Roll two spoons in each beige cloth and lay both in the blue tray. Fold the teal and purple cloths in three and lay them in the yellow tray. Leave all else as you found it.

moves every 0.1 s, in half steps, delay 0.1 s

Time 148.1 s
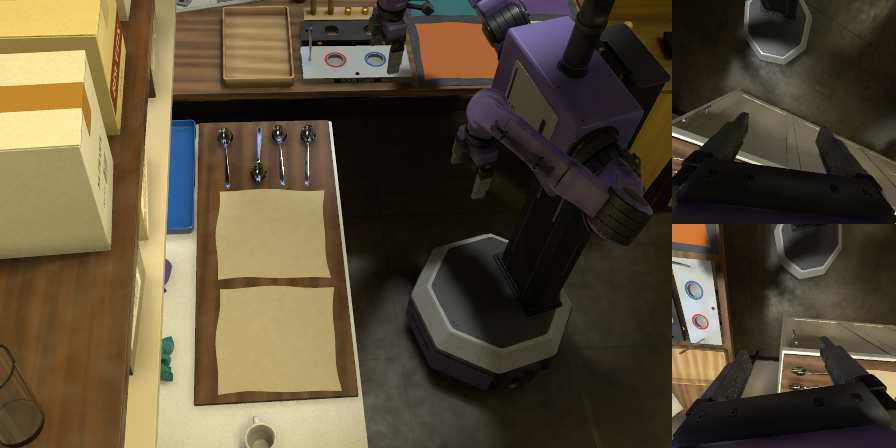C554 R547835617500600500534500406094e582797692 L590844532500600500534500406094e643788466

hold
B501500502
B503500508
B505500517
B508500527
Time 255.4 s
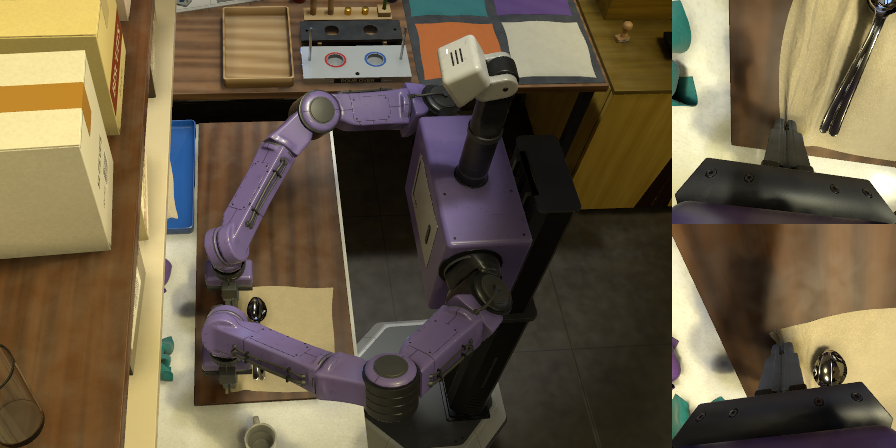C554 R462885474499600500600501505004e504810544 L464885426500600500600500505004e535808390

R502506500500500498497 L502504498500500500497
hold
hold
hold
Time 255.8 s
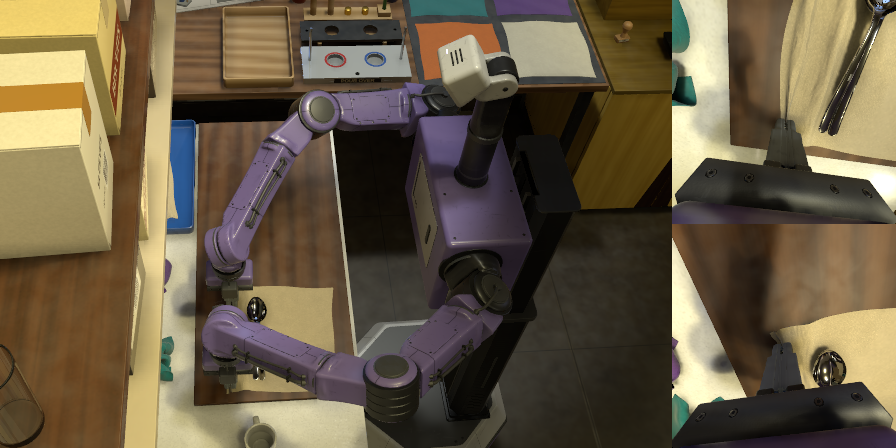C554 R462885474500600500600500505002e503810544 L464885426499600500600501505001e536808389

R500506500
R500506500500500500505 L500504500500500500505
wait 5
R500500500500500506500 L500498498500500506500
R502492500499500512500 L502490498499500512500
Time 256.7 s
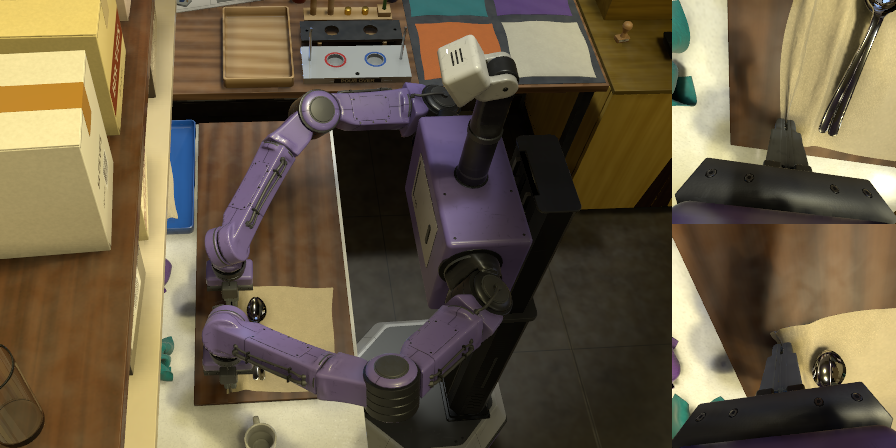C554 R462885474499600500600501506002e504810544 L464885426499600500600501505002e536808389

R504484500499500518500 L504482500499500518500
R506474500499500520500 L508472500499500522500
R510468501499500522500 L512466501499500522500
R514464503497500522500 L516462503499500522500
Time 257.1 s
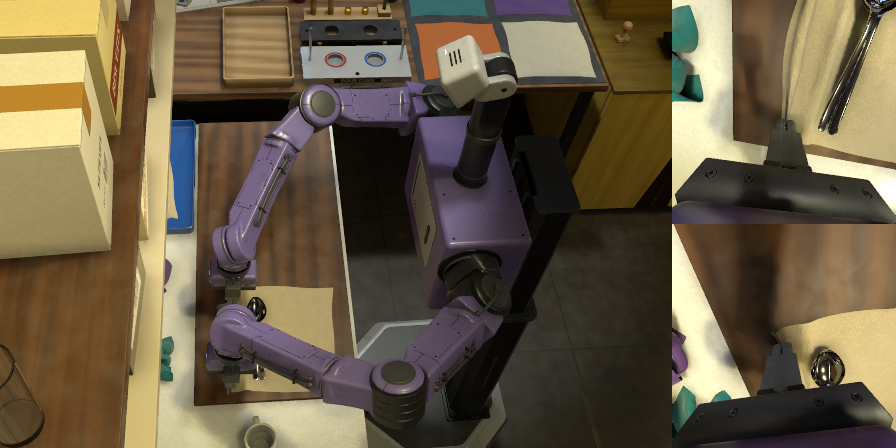C554 R462883474491600500599509506002e505804546 L464883426490599499599510505002e541807385

R520464503497500522500e513450521 L522464505499500522500
R526464502497500522500e515450519 L528466504497500522500
R534470502499500522500 L536472504497500522500
R540474502499500522500 L542478503497500522500
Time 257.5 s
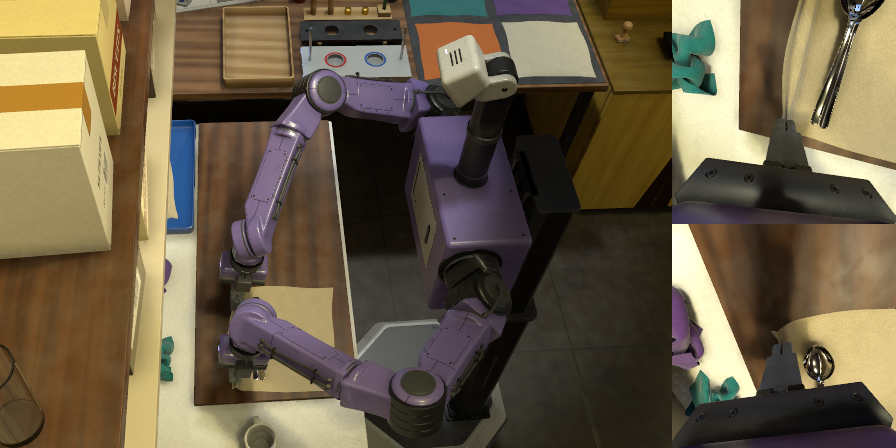C554 R465878474479598498598521505002e507796549 L468877427478598498597522505002e549806381

R544484503499500522500 L548486503499500522500
R548492503499500522500 L550494503499500522500
R548502503497500522500 L550504505499500522500
R546508503497500522500 L548510505497500522500
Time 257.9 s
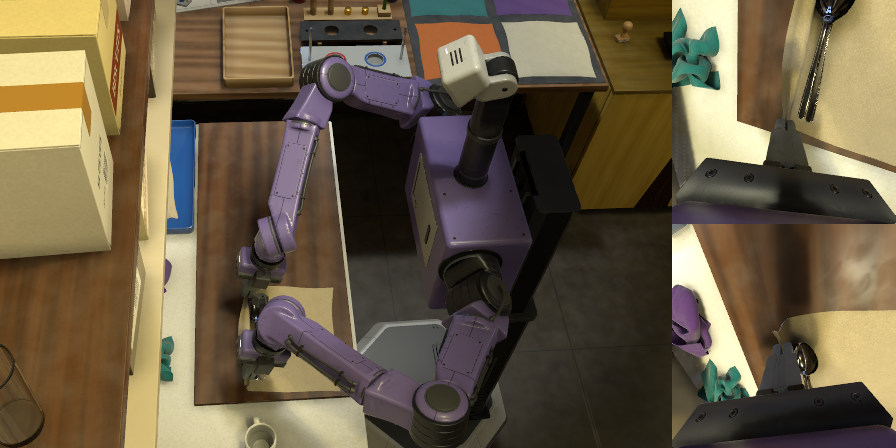C554 R472875475467594498594533505002e511788549 L475875427467594498594533505002e558809375

R542512503497500522500e529466484 L544516505497500522500
R538516504499500522500e529472478 L540520506497500522500
R534518502499500522500e528476472 L534522504499500524500
R530518502499500522500e530476466 L530520502499500524500
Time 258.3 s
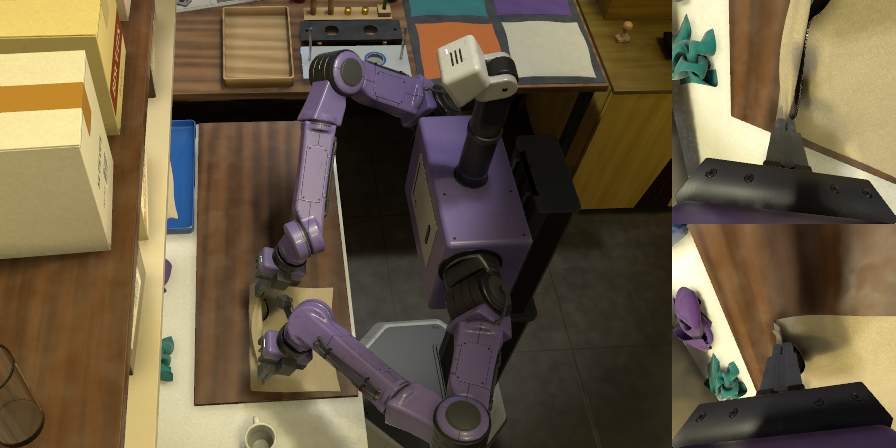C554 R478877475456590497589544505002e516783547 L482878428456590496589545504002e567815372

R526518500499500524500e530478464 L524518503499500524500
R520516503499500522500e530482464 L520516503499500522500
R514512501499500516500 L512510503499500516500
R506506502
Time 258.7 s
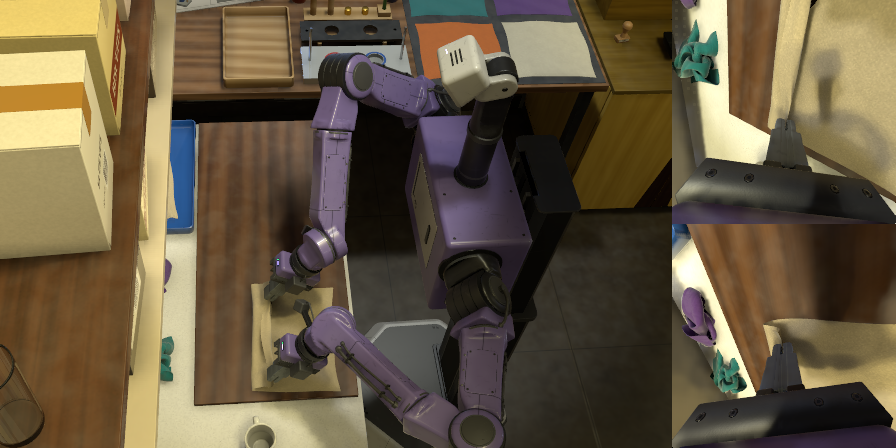C554 R482880475445584496583555504002e520780541 L486880428445583496583555504002e573821370

L502502502
hold
hold
hold
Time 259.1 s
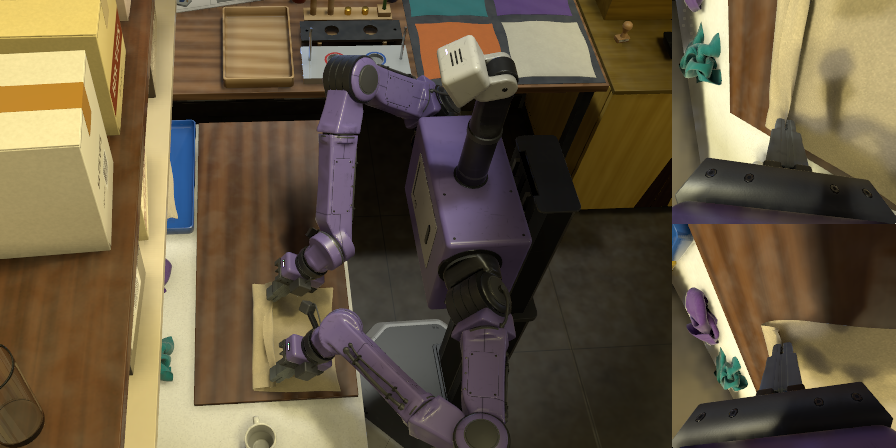C554 R483880475443582496582557504002e521780540 L486881428443582496582558504002e574822370

hold
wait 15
R500500500500500500518 L500500500500500500518
hold
hold
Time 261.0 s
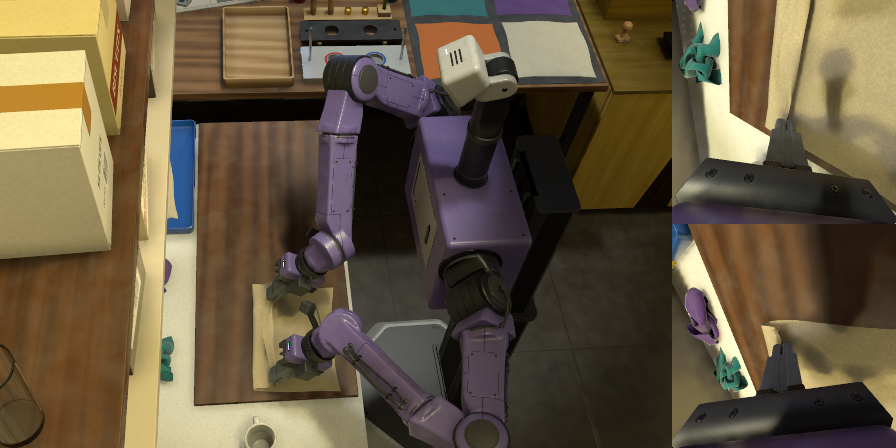C554 R483880475443582496582557504019e521780540 L486881428443582496582558504002e574822370

hold
hold
hold
hold
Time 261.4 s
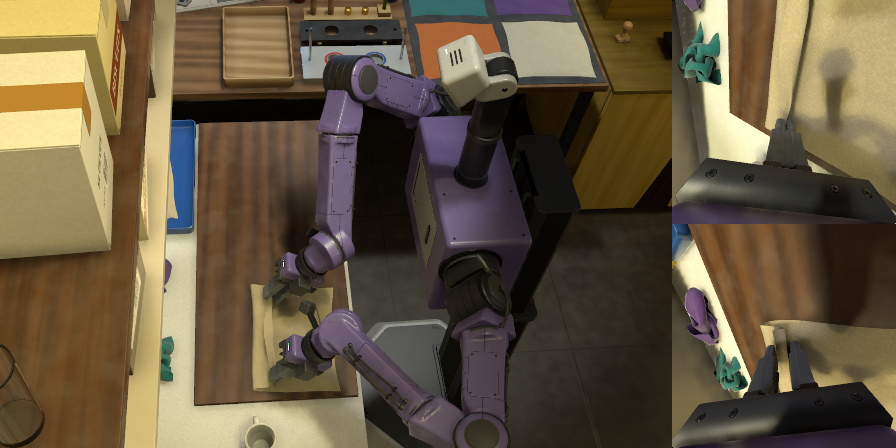C554 R483880475443582496582557504020e521780540 L486881428443582496582557504020e574822370

hold
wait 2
R506492502499500488500 L506492500501500488500
R514484501501500476500 L512484501501500476500
R522474503502500466500 L520474503502500466500
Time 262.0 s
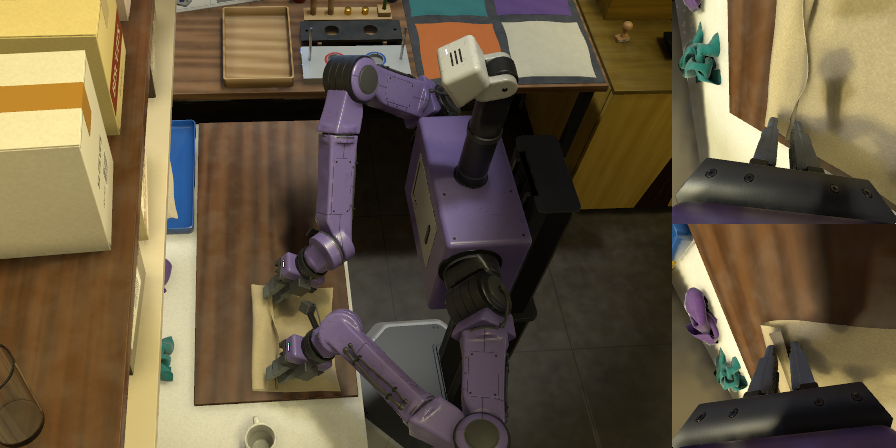C554 R483880475445584496583555504020e520780542 L487881428445583496583556504020e573821370

R532468502504500462500 L528470504502500462500
R544468503504500460500 L540468504504500460500
R556470503504500460503 L552468503504500460503
R568476504501500458500e480512535 L566474502503500458500
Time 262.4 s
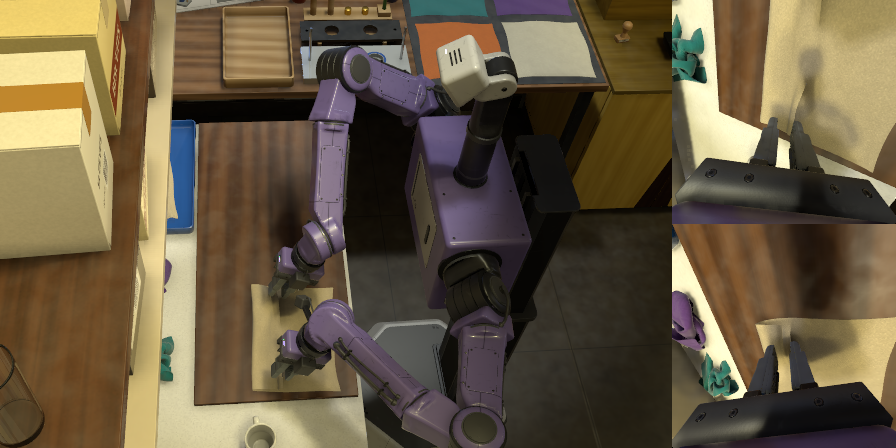C554 R488875476463593498593537505021e517781549 L491876428462592497592538505020e571816371

R576484503502500460500e480516529 L572480504503500458500
R578498505501500458500 L576494505503500458500
R580510505504500460500 L576506505504500460500
R574522503504500464500 L572520504502500464500
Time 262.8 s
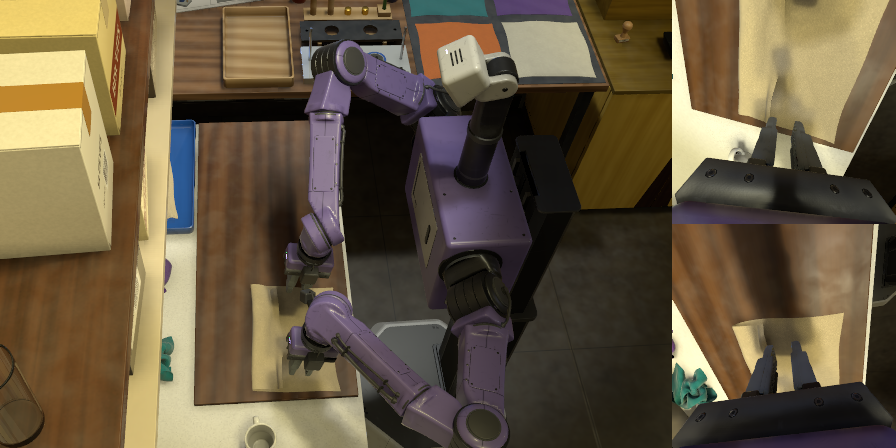C554 R499873476483599498598517505023e514783553 L502874429483599499598517505023e571815371

R568530504502500470500 L566530502502500470500
R554536503503500480500 L554536501501500478500
R542540503501500488500 L540538502
R530538502 L526536500
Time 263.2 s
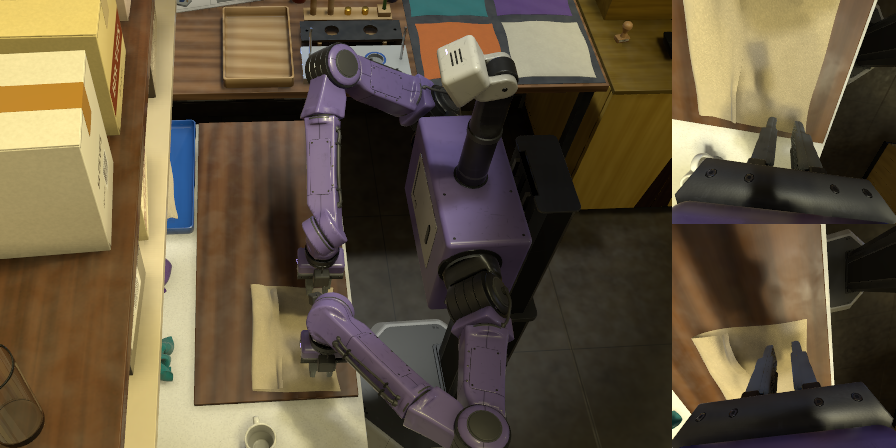C554 R509878477499600500600501505023e512786552 L512878429498600500600502505023e572817370

R520534501 L518532501
R512524501e494512496 L510522501
hold
hold
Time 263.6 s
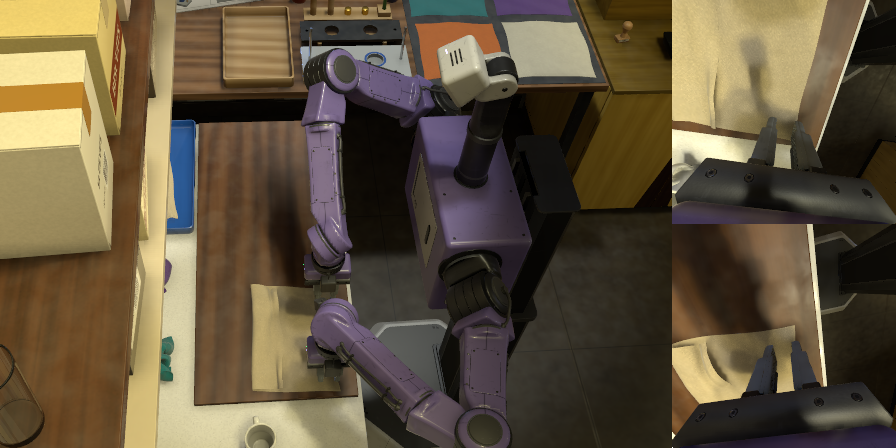C554 R513883477500600500600500505023e511788551 L514883429500600500600500505023e573819370

L500502500
hold
hold
R500502500 L500502500
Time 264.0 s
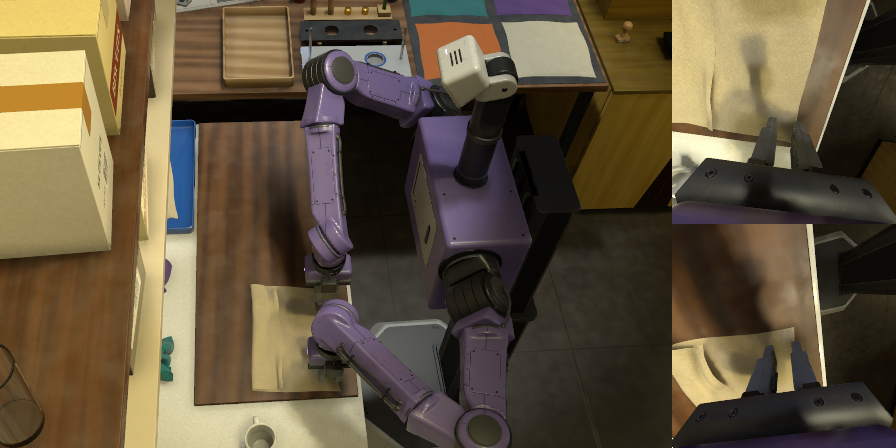C554 R513883477500600500600500505023e511788551 L514883429500600500600500505023e573819370

R500506500 L500506500
R500512500 L500512500
R500514500 L502514500
R500514500 L502514500
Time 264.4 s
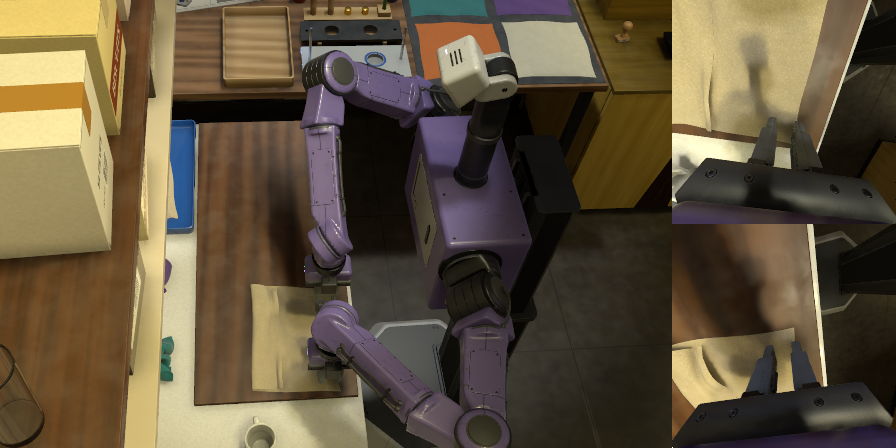C554 R513884477500600500600500505023e511789550 L514884429500600500600500505023e573819370

R500512500500500500497 L500512500500500500497
R498508500
R496504500500500500496 L496504500500500500496
L494504500
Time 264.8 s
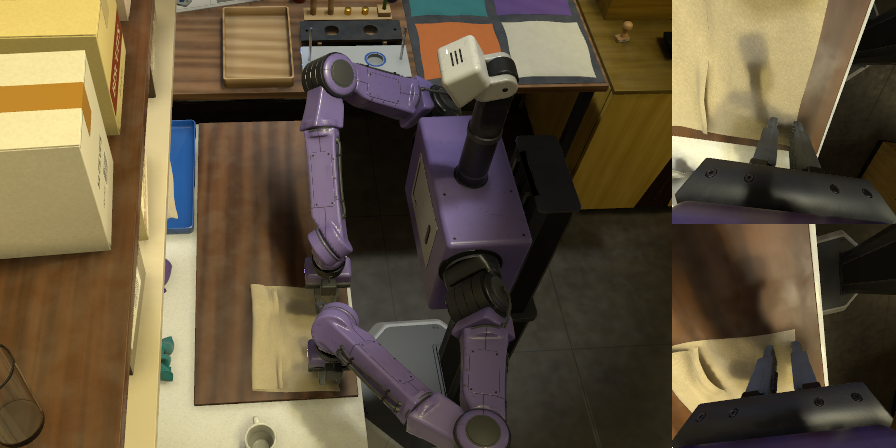C554 R513885477500600500600500505023e511789550 L515885429500600500600500505016e573819370

R494504500 L492504500500500500496
R492504500500500500496 L492504500
R492504500 L492504498500500500497
R492504500500500500496 L492504498
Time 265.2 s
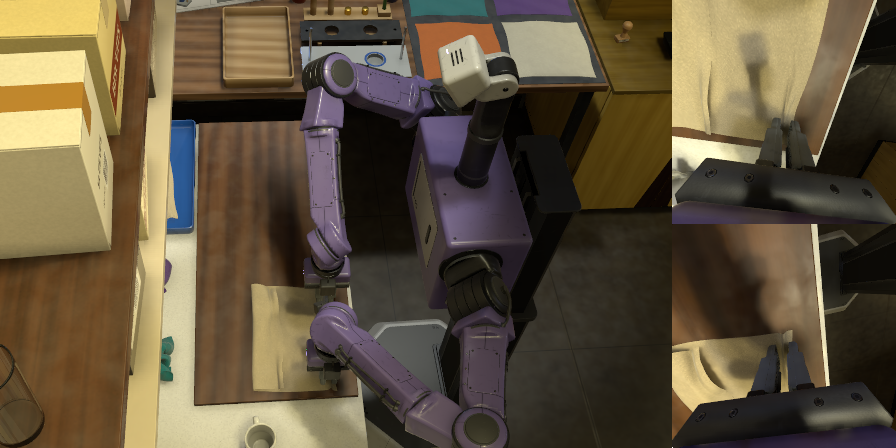C554 R512885477500600500600500505015e510789550 L514885429500600500600500505008e572818370

R492504498 L492504498500500500497
R492504498500500500497 L492504498
R490504499 L492504498500500500505
R492504500500500500497
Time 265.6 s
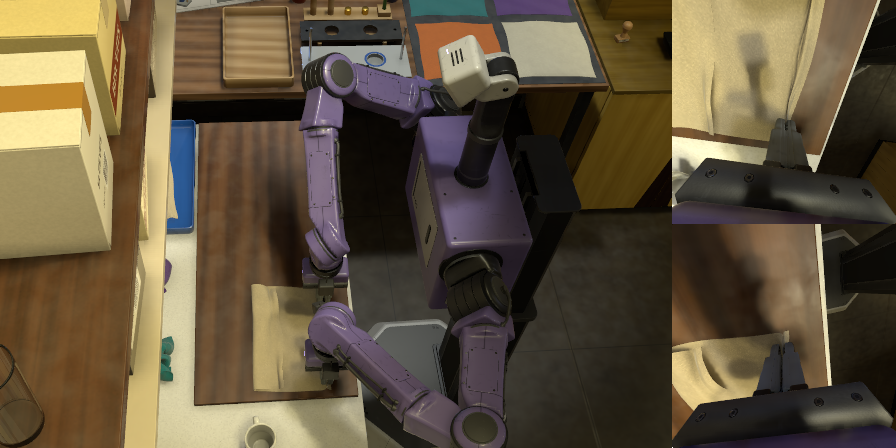C554 R511885477500600500600500505006e510790550 L513885429500600500600500505002e571818371

R494504500
R496504500500500500506
R498504500500500500497 L498504500500500500497
R498504500500500500497
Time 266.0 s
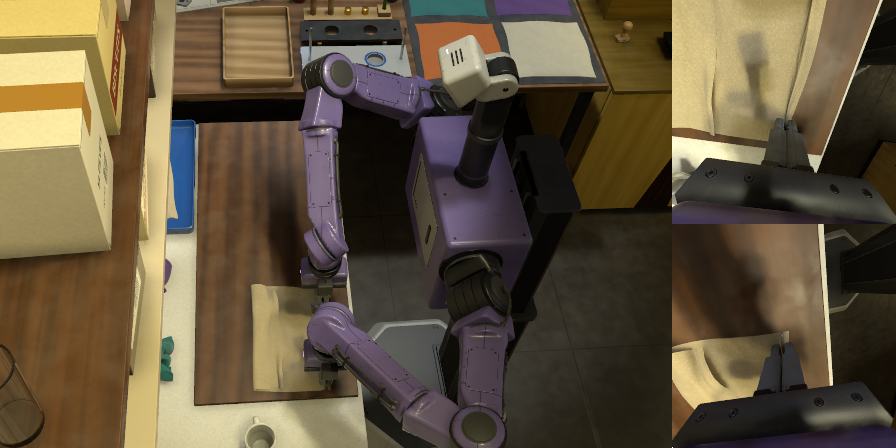C554 R511885477500600500600500505002e510790550 L513885429500600500600500505001e571817371

hold
hold
hold
R498504500500500500505 L498504500500500500505
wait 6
R494494500 L496494498
R490482501500500498500 L492482498
R484468499 L484468499
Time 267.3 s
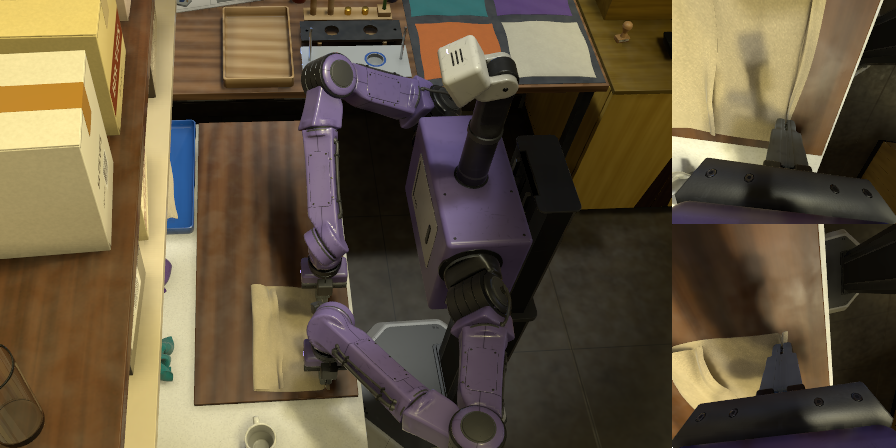C554 R511885477500600500600500505002e510790551 L512885429500600500600500505002e571817371

R480456499 L480458499500500498500
R474450500500500498500 L474450500
R466448498e499496516 L464448498
R454448499502500498500 L452448499502500498500
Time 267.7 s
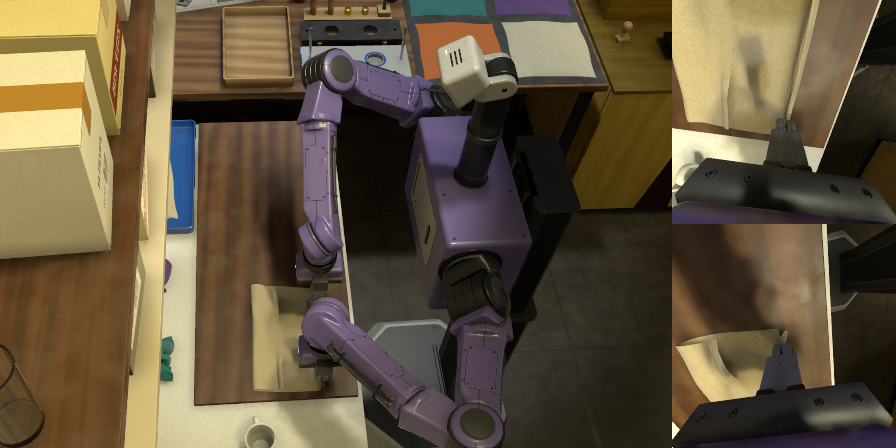C554 R507879477501600500600499505002e511788553 L509879429501600500600499505002e568813372

R442452498502500496500 L442450498502500496500
R430458496 L432458496
R422466497 L424464497
R416478497500500498500 L416478497500500498500
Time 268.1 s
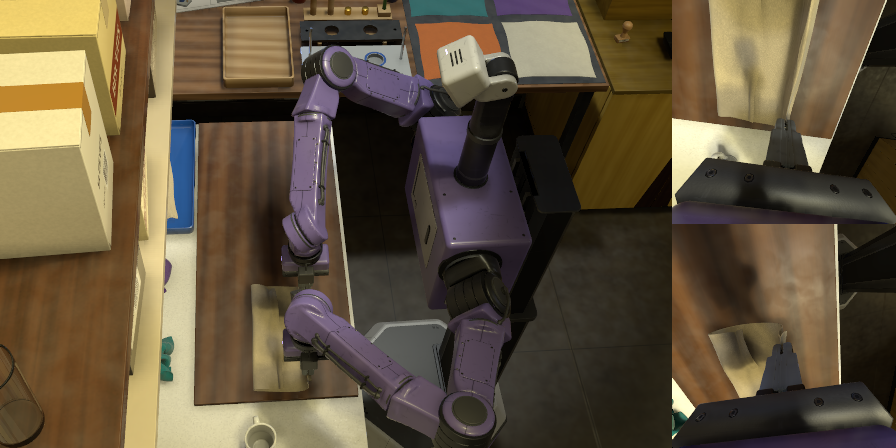C554 R499871476503600500600497505002e510789554 L500871429503600500600497505002e562807375

R412488495e483530491 L412488497
R410502496500500498500 L410500496
R412512495 L410512496500500500500
R416524497500500498500 L416522495500500498500
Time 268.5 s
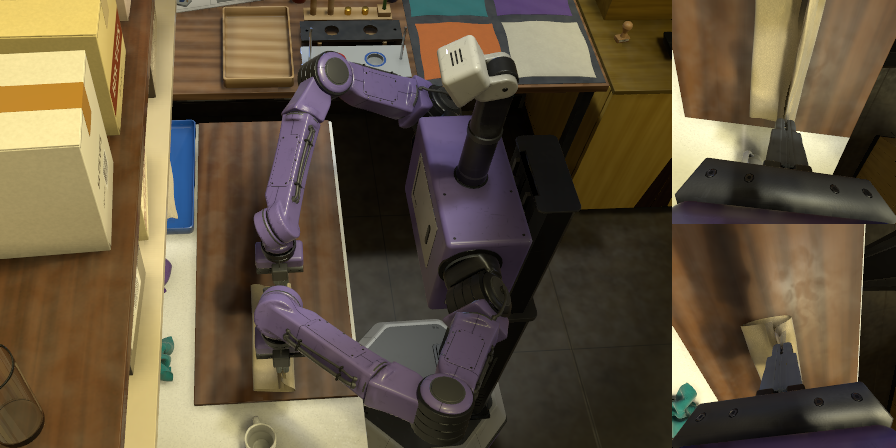C554 R485870475505600500600495505002e507794552 L487870428504600500600496506002e551802381

R422530497 L422530497
R430538496 L430538496
R438542498500500500500 L438542498500500500500
R450542497500500498500 L448544497500500498500
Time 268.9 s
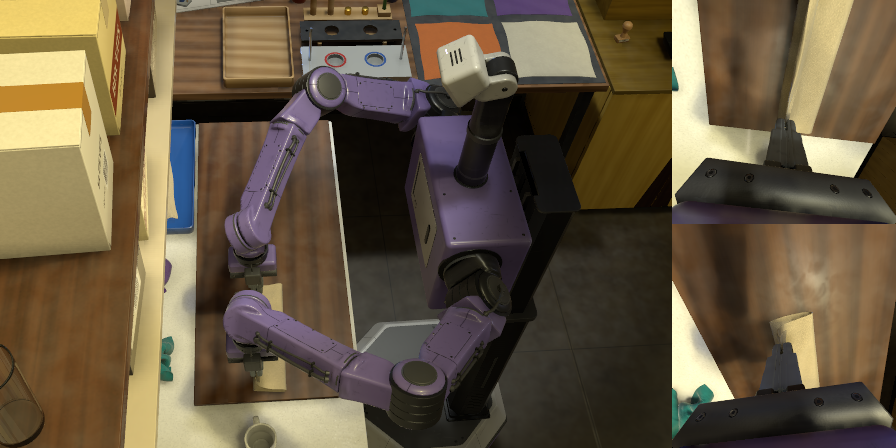C554 R473874475506600501600494505002e505801548 L475874427505600500600495505002e542803386

R458542499 L458542497
R466538498 L466538498
R474534500 L474532500
R484524499500500500500e495526490 L484522499500502500500
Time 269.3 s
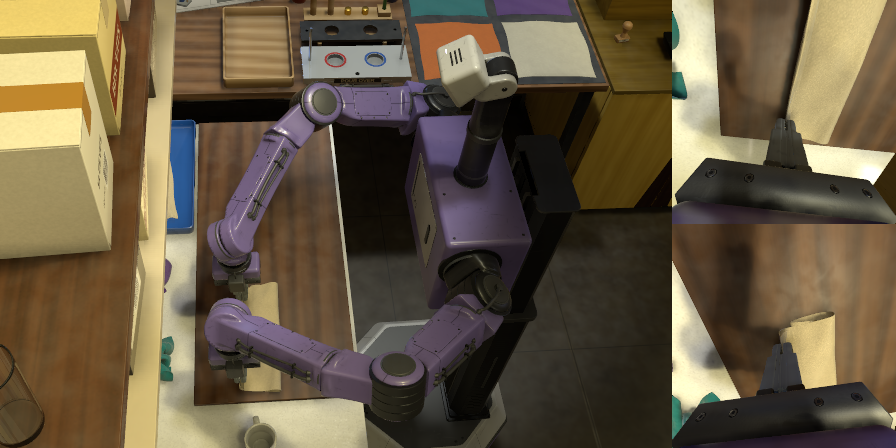C554 R466881474507600501600493505002e504807544 L468881427506600500600494505002e536805390

Re496518496 L492512500
hold
L500502500500500500500
L500500500
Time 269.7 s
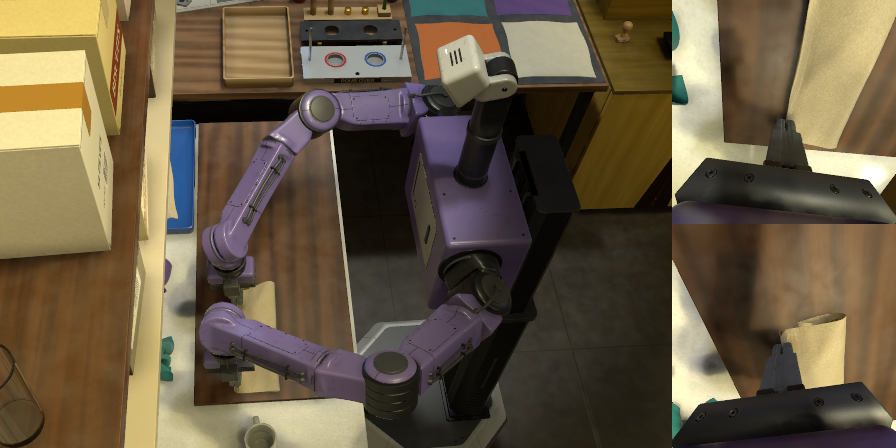C554 R465883474507600501600493505002e504809544 L466883427506600500600494505002e535806390

hold
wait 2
R496502500 L496502500
R490504501500500500510 L490504501500500500510
R484504499500500500509 L486506499500500500509
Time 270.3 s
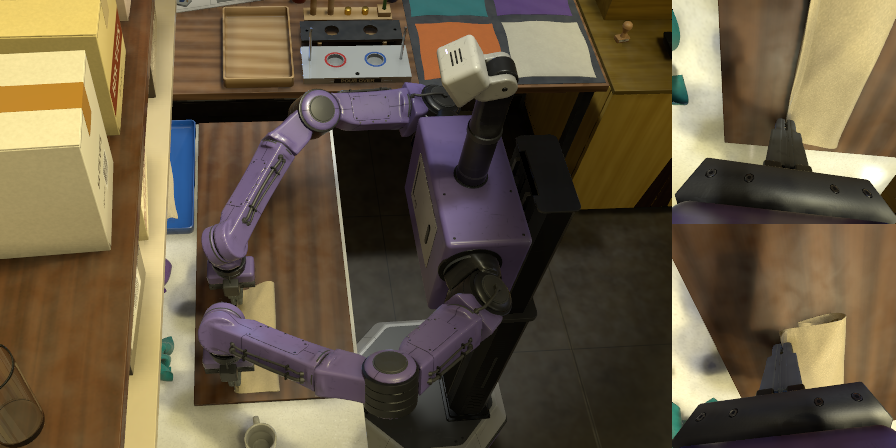C554 R464883474507600501600493505010e504810544 L466883427507600500600493505011e535806391

R482504499500500500512 L482504499500500500510
R480502499 L482502499
R482500497 L482500499
R488500499
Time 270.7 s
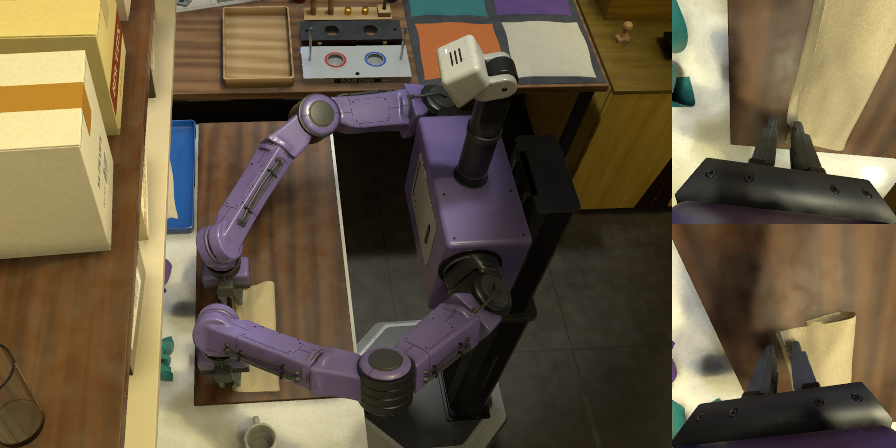C554 R461884474507600501600493505022e504811542 L463884427507600500600493505021e533806392

hold
hold
L498500500
hold
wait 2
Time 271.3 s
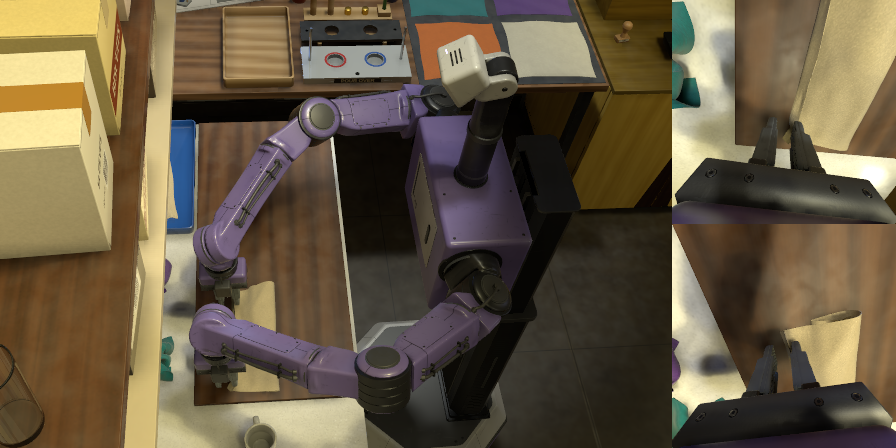C554 R460884474507600501600493505022e504812541 L462884427507600500600493505021e532807393

hold
R500494500 L500490500
R500486498 L500480500
R502476496500500502500 L500466498500500502500
R503468492500500504503 L500454498500500504500
R511462483 L502442496
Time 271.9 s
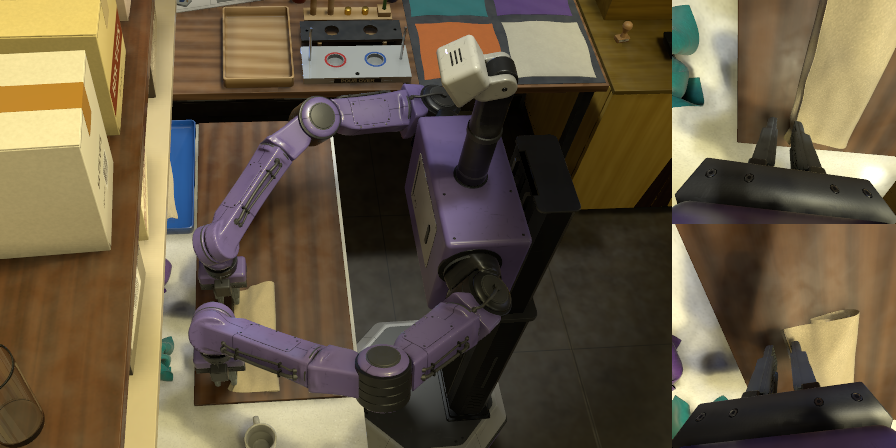C554 R460882474506600501600494505022e504810541 L462881426506600500600494505021e533805393

R520460473500498506512 L505432492500500506500
R532464462 L511424487498500506500
R539468455498498506512 L517418479498500506500
R547476449498500506500 L526418470
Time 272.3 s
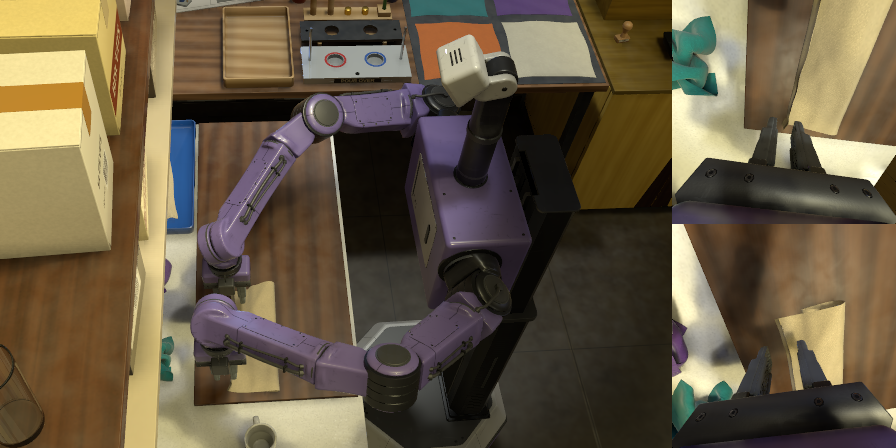C554 R463876470504600501600496506048e506807539 L463870425503600500600497505021e538801391

R551482447498500506511e514486475 L534422462500500504500
R553492445 L541432453500500504500
R551498445500500504512 L547442445500500504503
R549508449 L546456441
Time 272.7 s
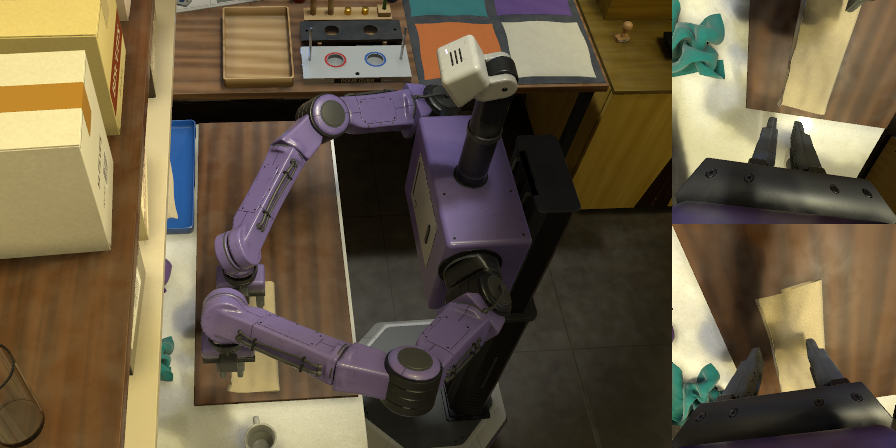C554 R471873461501600500600499506071e509805534 L468859419500600500600500505023e546797386

R543516453 L546468439
R536524464 L541480443
R526530472 L535488448
R517528485 L525494458
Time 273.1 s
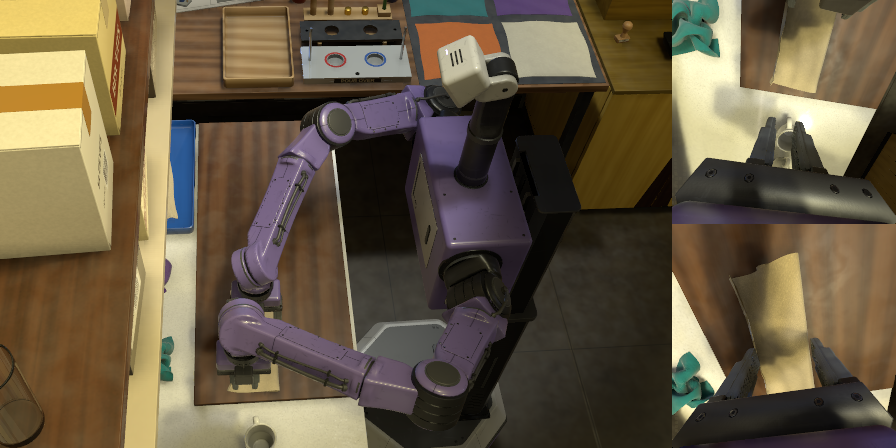C554 R478876454500600500600500506072e511806530 L475853410499600500600501505024e555798381

R509524491500500500503 L520496467
hold
hold
hold
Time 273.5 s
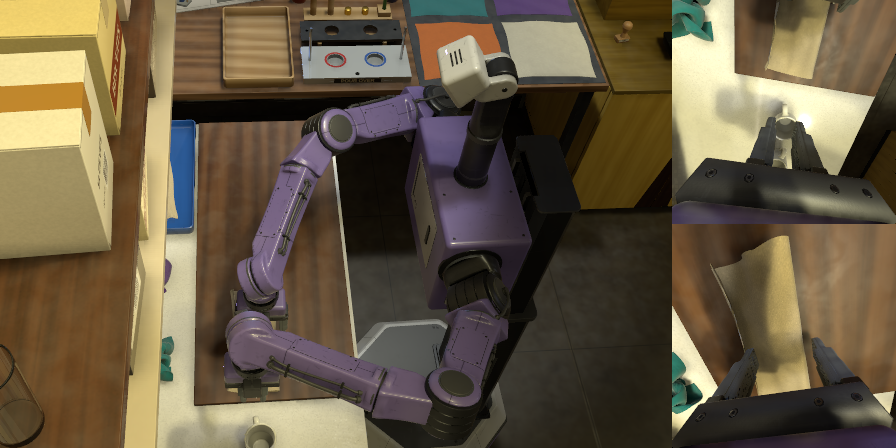C554 R479879453500600500600500506075e511807528 L478853405499600500600501505024e558799379

hold
L500500500
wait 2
R500506502500500500497
R500512502
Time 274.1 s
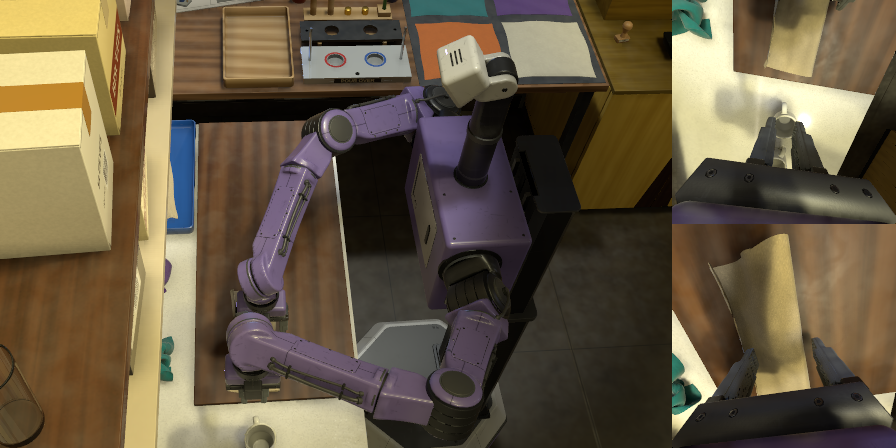C554 R479879453500600500600500506072e511807528 L478853405500600500600500505024e558799379

R502522502
R502528502
R502528502
R502522502
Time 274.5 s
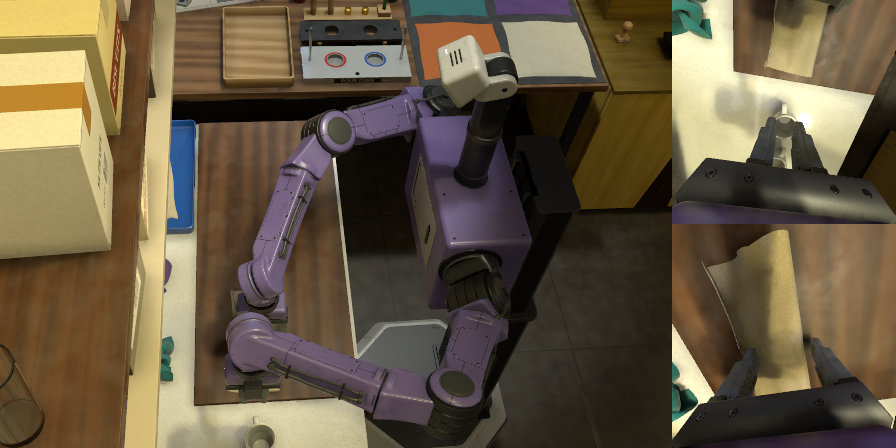C554 R479883453500600500600500506072e511808528 L478853405500600500600500505024e558799379

R500514502500500500497
R500508500500500500497
hold
R500500500498500500497
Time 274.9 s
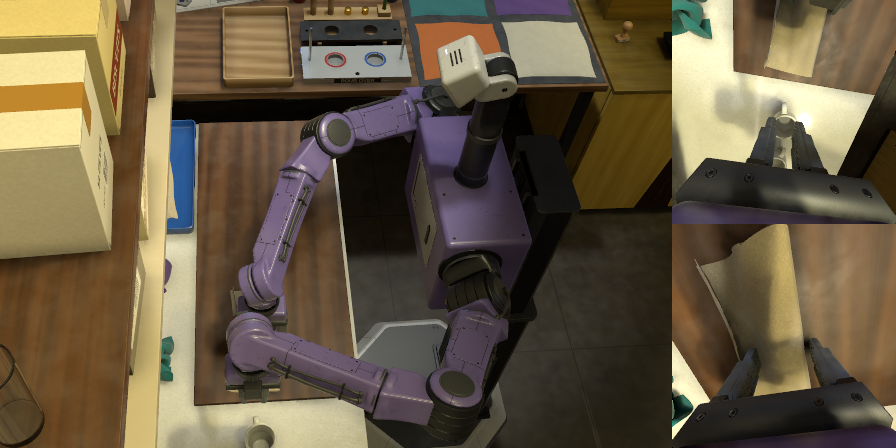C554 R479885453500600501600500506069e511809528 L478853405500600500600500505024e558799379

hold
R500500500500500500497
hold
R500500500500500500497
